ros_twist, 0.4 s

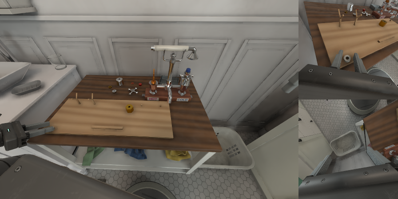R 472 -360 271, 0 0 -100, 0 100 0, 110. L 247 536 39, 79 -31 -53, -36 -93 0, 33. Base. Head 16 44. Camera 129 23 459, 69 20 -70, 27 -96 0

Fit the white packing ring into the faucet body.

right_twist: {linear: {x: 0.000, y: 0.000, z: 0.000}, angular: {x: 0.00, y: 0.00, z: 0.00}}
right_gripper: {position: 0.110}
left_twist: {linear: {x: 0.000, y: 0.000, z: -0.019}, angular: {x: 0.00, y: 0.00, z: 0.00}}
left_gripper: {position: 0.033}
cmd_vel: {linear: {x: 0.000, y: 0.000}, angular: {z: 0.000}}
head: {pan: 0.00, tilt: 0.00}
